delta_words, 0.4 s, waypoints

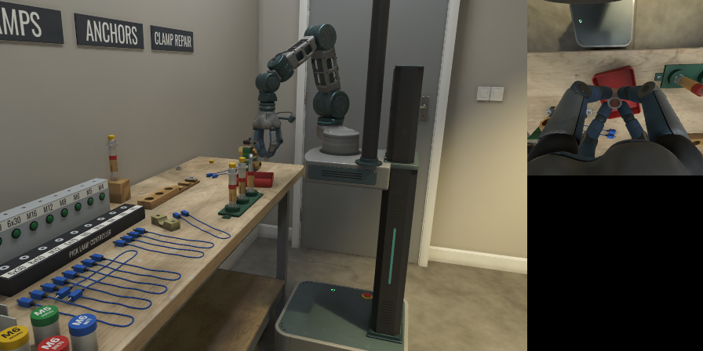R 15 326 1572, 0 100 0, -90 0 -43, 19, tips 0 -20 157, 19 0 157, 0 18 157, -19 0 157. Base. Camera 452, 0 26 97, 100 -1 0

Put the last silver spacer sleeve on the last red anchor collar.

R left 47 up 73 near 143 tipaway 0 close 15t500507497i489500495m500489495r510500495 B500500500
